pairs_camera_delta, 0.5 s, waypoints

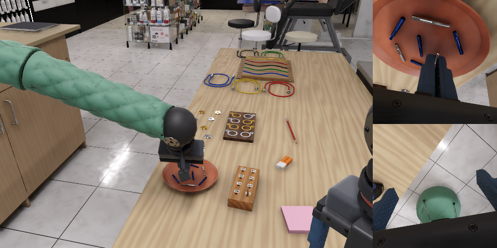R 204 188 357, 2 88 48, 58 38 -72, 110. L -4 122 858, 8 55 83, -99 -5 12, 3. Camera 547, -2 -88 -48

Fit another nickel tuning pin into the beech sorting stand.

R: position x=+0 y=+0 z=-1 rotation rx=+0.1 ry=+0.0 rz=+0.0 | L: position x=+28 y=-38 z=-27 rotation rx=-23.9 ry=-6.0 rz=-1.2 grip=-3
